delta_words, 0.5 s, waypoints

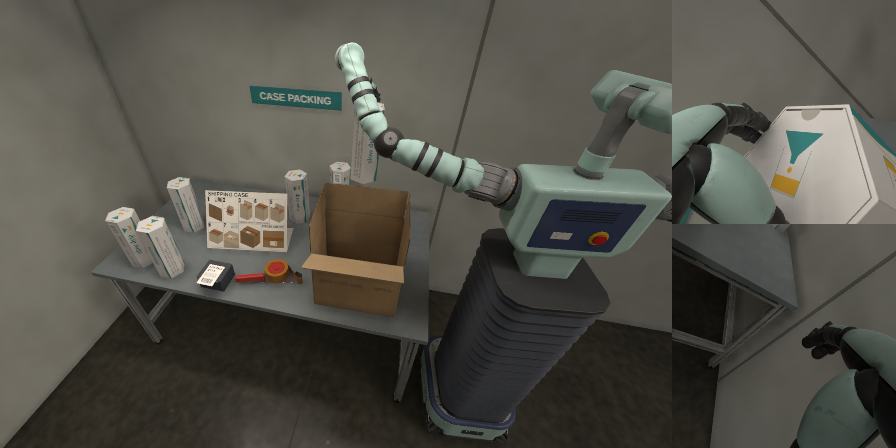R 978 852 992, 0 100 0, -70 0 72, 81, tips 13 -31 89, 18 110 90, 4 111 91. L 112 404 1128, -1 100 0, -64 0 -77, 81, tips 13 14 101, 18 -99 97, 4 -98 99. Base. Camera 1157, 0 64 77, 100 0 0

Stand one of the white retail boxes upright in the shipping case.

R left 1 near 1t500500500i500500500m500500500 L left 1 up 1 near 1t500477504i500514505m500509502 B366508505
